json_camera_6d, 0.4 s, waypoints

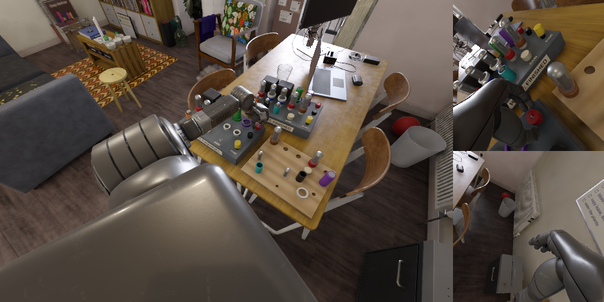R 597 40 113, 0 58 81, 85 -44 31, 96, tips 15 -12 123, 21 106 124, 4 106 125, -13 107 122, -28 104 102. L 150 -123 852, 0 58 81, -80 49 -35, 34, tips 13 -22 125, 23 -71 125, 6 -71 125, -10 -40 66, -21 -40 59. Base. Head 58 54. Camera 1452, 0 -58 -82
{"right": {"position": [0.597, 0.040, 0.113], "rotation": [-0.533, -0.687, 0.493, 0.846, -0.436, 0.307], "gripper": 0.096, "thumb": [0.015, -0.012, 0.123], "index": [0.021, 0.106, 0.124], "middle": [0.004, 0.106, 0.125], "ring": [-0.013, 0.107, 0.122], "little": [-0.028, 0.104, 0.102]}, "left": {"position": [0.150, -0.123, 0.852], "rotation": [0.598, 0.651, -0.467, -0.802, 0.488, -0.345], "gripper": 0.034, "thumb": [0.013, -0.022, 0.125], "index": [0.023, -0.071, 0.125], "middle": [0.006, -0.071, 0.125], "ring": [-0.010, -0.040, 0.066], "little": [-0.021, -0.040, 0.059]}, "base": [0.000, 0.000, 0.000], "head": [1.008, 0.950]}

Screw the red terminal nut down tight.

{"right": {"position": [0.597, 0.040, 0.112], "rotation": [-0.533, -0.689, 0.491, 0.846, -0.435, 0.308], "gripper": 0.096, "thumb": [0.015, -0.012, 0.123], "index": [0.021, 0.106, 0.124], "middle": [0.004, 0.106, 0.125], "ring": [-0.013, 0.107, 0.122], "little": [-0.028, 0.104, 0.102]}, "left": {"position": [0.151, -0.120, 0.849], "rotation": [0.973, 0.187, -0.135, -0.231, 0.793, -0.564], "gripper": 0.033, "thumb": [0.015, -0.023, 0.124], "index": [0.023, -0.071, 0.125], "middle": [0.006, -0.071, 0.125], "ring": [-0.010, -0.040, 0.066], "little": [-0.021, -0.040, 0.059]}, "base": [0.000, 0.000, 0.000], "head": [1.008, 0.950]}
